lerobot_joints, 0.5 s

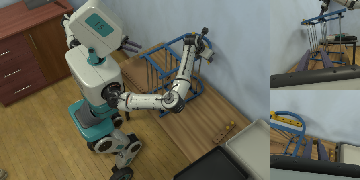R joints 129 54 -101 91 94 -81 29, 585 -307 1140, 58 4 -81, 12 -99 4, 18. L joints 85 81 -123 109 27 46 38, 438 197 924, 43 -90 0, -90 -43 0, 40. Torso joints 291. Base. Camera -246 -1008 2189, 29 56 -78, 84 -54 -8
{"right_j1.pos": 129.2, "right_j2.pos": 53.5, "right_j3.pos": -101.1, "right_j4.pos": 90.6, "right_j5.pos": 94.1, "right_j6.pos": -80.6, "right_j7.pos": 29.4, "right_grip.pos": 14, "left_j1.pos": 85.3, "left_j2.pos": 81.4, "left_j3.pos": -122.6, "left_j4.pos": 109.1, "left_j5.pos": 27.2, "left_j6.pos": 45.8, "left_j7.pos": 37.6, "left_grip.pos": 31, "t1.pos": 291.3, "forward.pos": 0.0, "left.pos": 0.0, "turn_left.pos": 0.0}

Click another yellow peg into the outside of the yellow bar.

{"right_j1.pos": 129.5, "right_j2.pos": 31.0, "right_j3.pos": -101.8, "right_j4.pos": 73.7, "right_j5.pos": 96.3, "right_j6.pos": -81.4, "right_j7.pos": 39.8, "right_grip.pos": 0, "left_j1.pos": 85.5, "left_j2.pos": 81.5, "left_j3.pos": -122.6, "left_j4.pos": 109.2, "left_j5.pos": 27.0, "left_j6.pos": 45.7, "left_j7.pos": 37.9, "left_grip.pos": 31, "t1.pos": 290.1, "forward.pos": 0.0, "left.pos": 0.1, "turn_left.pos": 0.0}
